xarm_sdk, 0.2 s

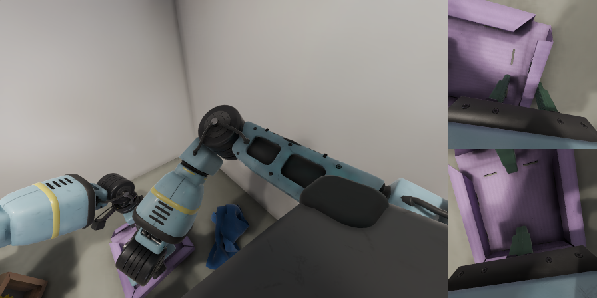R 376 55 16, 30 5 -95, 18 -98 0, 0. L 528 75 14, -1 0 -100, 99 16 -1, 50. Base. Camera 150 -47 583, 64 -41 -65, -55 -84 0
right.set_servo_cartesian([376.4, 55.1, 15.9, 180.0, -17.5, 10.2])
right.set_gripper_position(0)
left.set_servo_cartesian([527.5, 75.0, 13.7, -179.4, -0.3, 99.2])
left.set_gripper_position(388)
base.move(0.0, 0.0, 0.0)

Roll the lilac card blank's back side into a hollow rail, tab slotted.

right.set_servo_cartesian([379.7, 54.5, 0.0, 180.0, -17.4, 10.2])
left.set_servo_cartesian([520.1, 74.2, 11.7, -178.0, -0.3, 99.2])
